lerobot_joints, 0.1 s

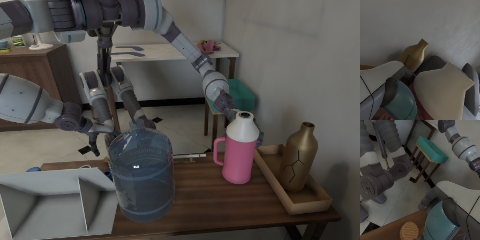R joints 120 66 -144 131 72 -18 -38, 335 -202 103, 0 0 -100, -11 99 0, 74, tips 22 11 153, 30 106 155, 6 105 155. L joints 37 49 -30 104 -19 -15 144, 744 247 186, 53 -78 -33, -82 -57 1, 111, tips 21 11 153, 30 -120 155, 6 -120 155. Torso joints 335. Camera 1177 -389 696, -70 51 -50, 60 80 -2
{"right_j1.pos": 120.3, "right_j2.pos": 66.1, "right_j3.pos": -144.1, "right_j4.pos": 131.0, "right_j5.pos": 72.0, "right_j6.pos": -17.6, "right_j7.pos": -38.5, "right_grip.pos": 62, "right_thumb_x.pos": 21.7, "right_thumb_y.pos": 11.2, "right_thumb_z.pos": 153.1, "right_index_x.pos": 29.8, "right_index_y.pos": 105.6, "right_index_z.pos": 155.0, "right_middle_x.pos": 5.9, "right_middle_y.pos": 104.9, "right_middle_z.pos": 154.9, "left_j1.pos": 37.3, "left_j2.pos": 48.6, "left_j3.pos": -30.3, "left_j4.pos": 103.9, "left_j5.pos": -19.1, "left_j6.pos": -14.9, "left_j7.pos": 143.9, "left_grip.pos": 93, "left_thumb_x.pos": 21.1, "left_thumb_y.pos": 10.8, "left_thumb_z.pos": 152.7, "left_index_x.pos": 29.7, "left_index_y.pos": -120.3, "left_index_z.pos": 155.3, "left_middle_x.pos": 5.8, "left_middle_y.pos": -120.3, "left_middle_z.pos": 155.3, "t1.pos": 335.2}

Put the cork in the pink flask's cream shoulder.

{"right_j1.pos": 115.7, "right_j2.pos": 65.4, "right_j3.pos": -141.1, "right_j4.pos": 128.6, "right_j5.pos": 74.8, "right_j6.pos": -17.5, "right_j7.pos": -43.1, "right_grip.pos": 55, "right_thumb_x.pos": 21.6, "right_thumb_y.pos": 15.3, "right_thumb_z.pos": 153.1, "right_index_x.pos": 29.5, "right_index_y.pos": 101.6, "right_index_z.pos": 155.0, "right_middle_x.pos": 5.9, "right_middle_y.pos": 101.1, "right_middle_z.pos": 154.9, "left_j1.pos": 37.6, "left_j2.pos": 48.9, "left_j3.pos": -30.7, "left_j4.pos": 104.0, "left_j5.pos": -18.8, "left_j6.pos": -15.2, "left_j7.pos": 143.9, "left_grip.pos": 80, "left_thumb_x.pos": 21.8, "left_thumb_y.pos": -23.2, "left_thumb_z.pos": 157.8, "left_index_x.pos": 29.3, "left_index_y.pos": -93.6, "left_index_z.pos": 157.2, "left_middle_x.pos": 5.7, "left_middle_y.pos": -106.3, "left_middle_z.pos": 154.6, "t1.pos": 334.7}
